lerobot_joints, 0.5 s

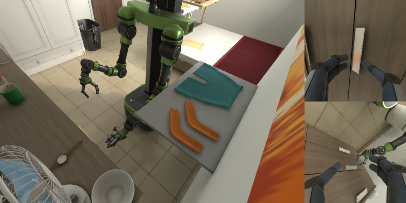R joints 5 11 120 15 -94 -125, 557 -133 633, 12 70 -71, -79 50 35, 66, tips 0 -42 145, 12 41 147, -12 41 147. L joints 1 3 81 1 -26 -1, 705 233 493, 99 1 13, 13 0 -99, 33, tips 0 25 144, 12 -25 146, -12 -25 146. Torso joints 239. Base. Camera 923 741 1487, -55 -41 -73, -65 75 7
{"right_j1.pos": 4.7, "right_j2.pos": 11.2, "right_j3.pos": 119.9, "right_j4.pos": 15.2, "right_j5.pos": -93.6, "right_j6.pos": -124.7, "right_grip.pos": 52, "right_thumb_x.pos": 0.0, "right_thumb_y.pos": -41.8, "right_thumb_z.pos": 145.4, "right_index_x.pos": 11.5, "right_index_y.pos": 40.9, "right_index_z.pos": 146.5, "right_middle_x.pos": -11.5, "right_middle_y.pos": 40.9, "right_middle_z.pos": 146.5, "left_j1.pos": 1.3, "left_j2.pos": 2.9, "left_j3.pos": 80.9, "left_j4.pos": 1.0, "left_j5.pos": -26.2, "left_j6.pos": -1.2, "left_grip.pos": 27, "left_thumb_x.pos": 0.0, "left_thumb_y.pos": 25.4, "left_thumb_z.pos": 144.3, "left_index_x.pos": 11.5, "left_index_y.pos": -25.1, "left_index_z.pos": 146.1, "left_middle_x.pos": -11.5, "left_middle_y.pos": -25.1, "left_middle_z.pos": 146.1, "t1.pos": 239.0, "forward.pos": 0.0, "left.pos": 0.0, "turn_left.pos": 0.0}

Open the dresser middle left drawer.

{"right_j1.pos": 4.7, "right_j2.pos": 11.2, "right_j3.pos": 119.9, "right_j4.pos": 15.2, "right_j5.pos": -93.6, "right_j6.pos": -124.7, "right_grip.pos": 52, "right_thumb_x.pos": 0.0, "right_thumb_y.pos": -42.1, "right_thumb_z.pos": 145.4, "right_index_x.pos": 11.5, "right_index_y.pos": 41.3, "right_index_z.pos": 146.6, "right_middle_x.pos": -11.5, "right_middle_y.pos": 41.3, "right_middle_z.pos": 146.6, "left_j1.pos": 2.0, "left_j2.pos": 16.1, "left_j3.pos": 57.2, "left_j4.pos": 5.4, "left_j5.pos": -11.2, "left_j6.pos": -6.0, "left_grip.pos": 29, "left_thumb_x.pos": 0.0, "left_thumb_y.pos": 27.4, "left_thumb_z.pos": 145.3, "left_index_x.pos": 11.5, "left_index_y.pos": -26.1, "left_index_z.pos": 146.1, "left_middle_x.pos": -11.5, "left_middle_y.pos": -26.1, "left_middle_z.pos": 146.1, "t1.pos": 239.1, "forward.pos": 0.0, "left.pos": 0.0, "turn_left.pos": 0.0}
